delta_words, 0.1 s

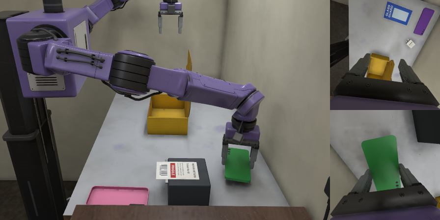R 231 506 695, 0 100 0, -97 0 23, 73. L 26 212 1299, 0 100 0, 100 0 6, 80. Base. Camera 548, 0 43 90, 100 -1 0

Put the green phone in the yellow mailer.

R up 8 tipaway 0 close 2 L right 0 B500500500
